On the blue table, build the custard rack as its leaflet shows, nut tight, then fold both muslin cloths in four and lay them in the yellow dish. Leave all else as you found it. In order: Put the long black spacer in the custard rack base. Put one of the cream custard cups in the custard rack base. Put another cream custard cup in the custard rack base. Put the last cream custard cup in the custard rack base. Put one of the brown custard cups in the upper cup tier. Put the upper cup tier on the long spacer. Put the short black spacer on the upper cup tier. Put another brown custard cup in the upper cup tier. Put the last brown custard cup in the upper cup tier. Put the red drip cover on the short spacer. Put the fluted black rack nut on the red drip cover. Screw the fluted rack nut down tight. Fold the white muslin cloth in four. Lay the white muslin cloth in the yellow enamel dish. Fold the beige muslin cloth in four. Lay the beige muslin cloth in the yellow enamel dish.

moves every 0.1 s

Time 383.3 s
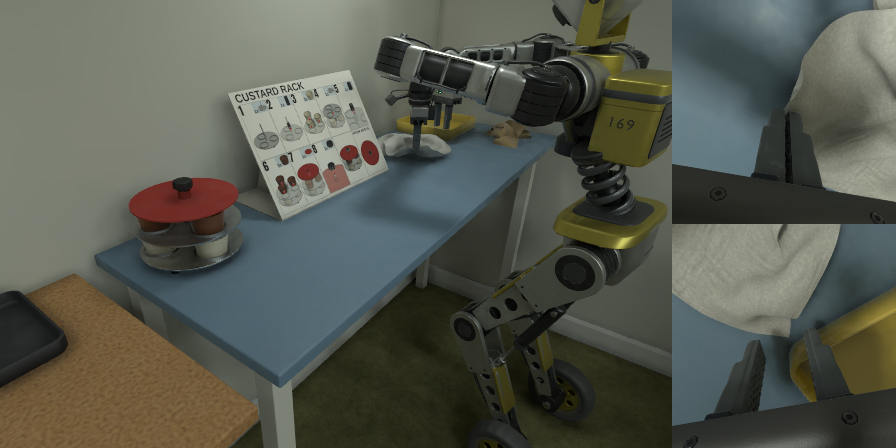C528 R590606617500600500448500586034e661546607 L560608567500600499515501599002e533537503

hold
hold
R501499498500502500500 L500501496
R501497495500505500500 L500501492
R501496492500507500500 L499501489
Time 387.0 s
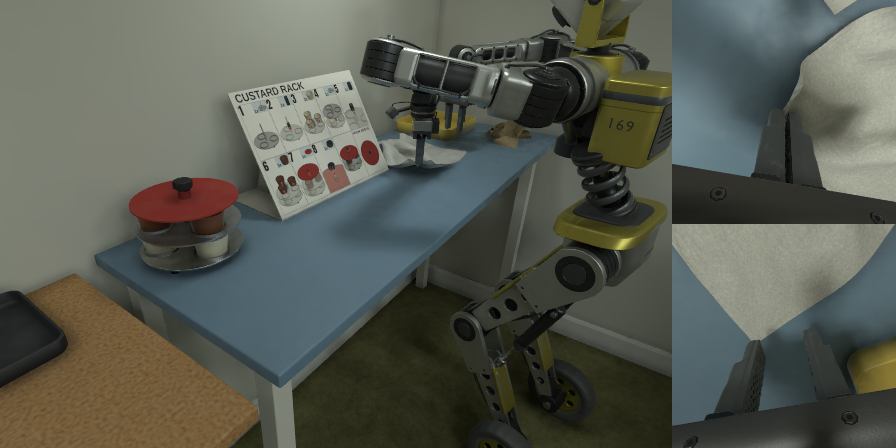C528 R594602597500600500434500575034e665543608 L558610543501600500515500599002e524536483

R504503498500483500500
R504504497500483500500
R503504497500483500500
R503504497500483500500
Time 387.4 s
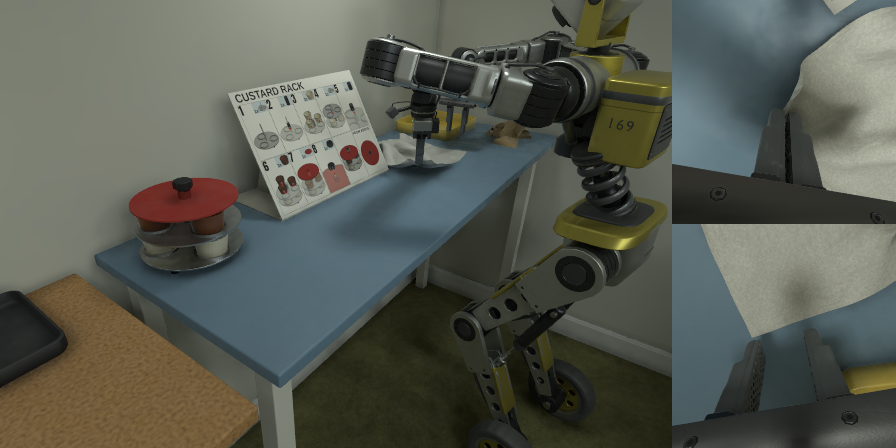C528 R596604596500600500417500555034e667544608 L558610543501600500515500599002e524536483

R503504497500483500500
R503504497500483500500
R503504497500483500500
R503504497500483500500
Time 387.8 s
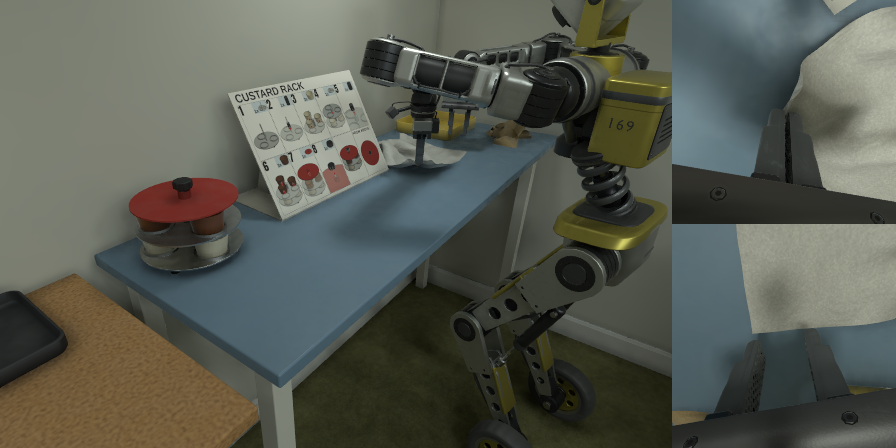C528 R597606594500600500405500531034e668545608 L558610543501600500515500599002e524536483

R503504497500483500500
R503504498500483500500
R503504498500483500500
R503504497500483500500
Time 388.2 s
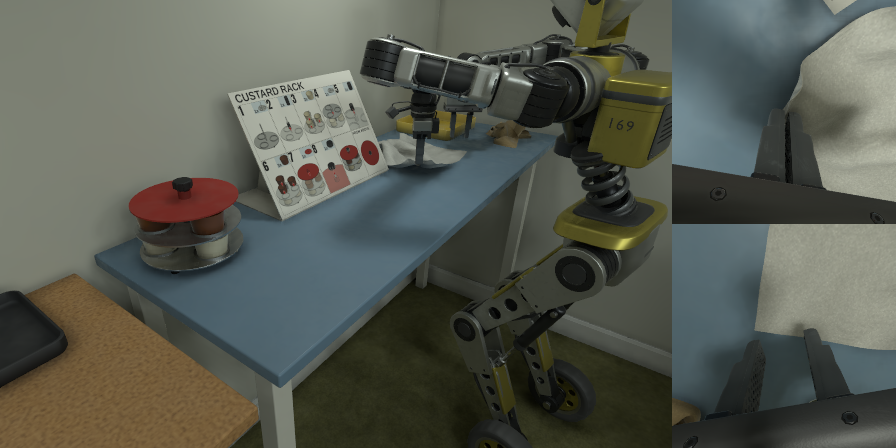C528 R599607593500600500400500505034e669546609 L558610543501600500515500599002e524536483

R503503497500483500500
R503503497500483500500
R503503497500485500500
R503503498500487500500
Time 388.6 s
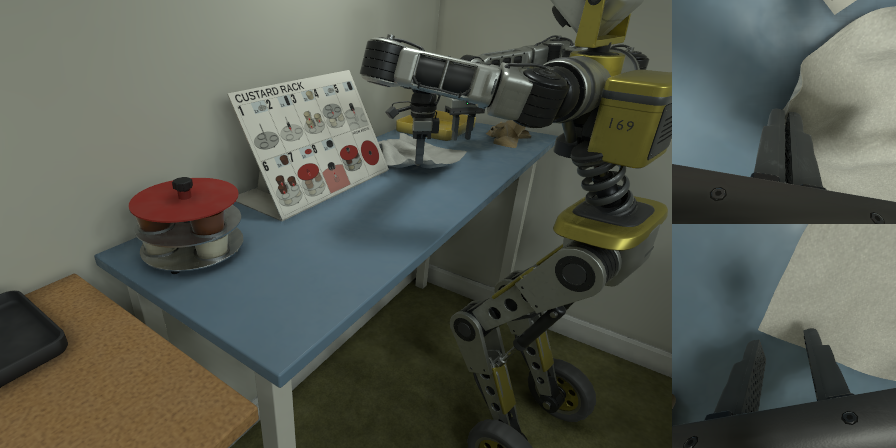C528 R600609592500600500402500481034e670547609 L558610543501600500515500599002e524536483

R502503498500490500500
R501502499500493500500e500498500
hold
R500500500500499500500
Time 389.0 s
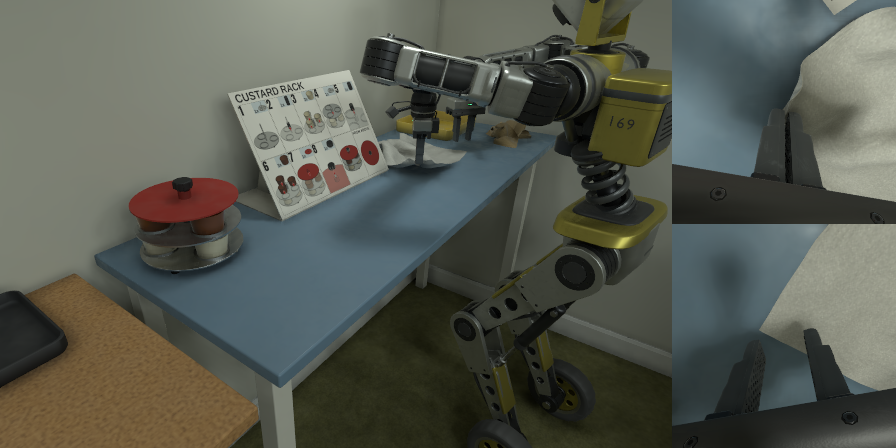C528 R600609592500600500404500472034e670547609 L558610543501600500515500599002e524535483

hold
hold
R500503500
R500506500
R500508500
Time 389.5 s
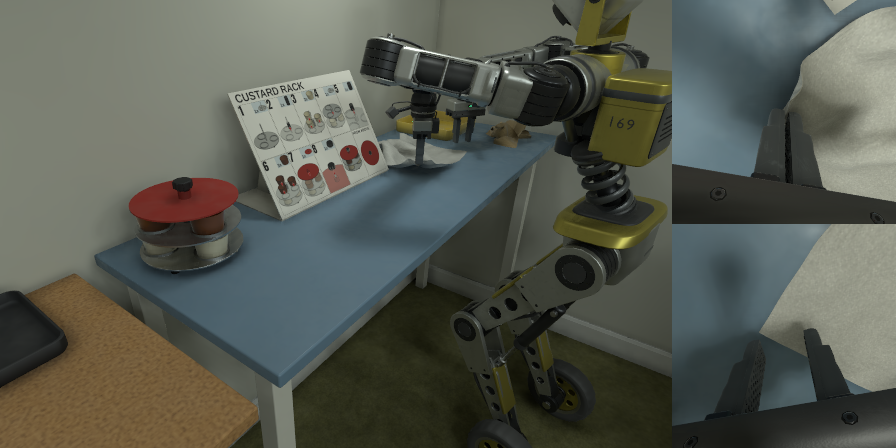C528 R600610592500600500404500472034e670548609 L558610543501600500515500599002e524535483

R500508500
R500508499
R501508499
hold
